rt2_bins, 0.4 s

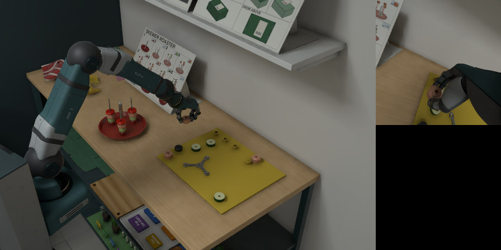R 652 -97 137, 11 20 -97, 88 -48 1, 28, tips 15 23 124, 24 67 126, 6 67 125. Base. Camera -461 -941 1081, 66 49 -57, 60 -80 0

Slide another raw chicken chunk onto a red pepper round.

0 111 198 147 127 128 157 218 128 128 128 128 128 128 128 128 128 128 128 128
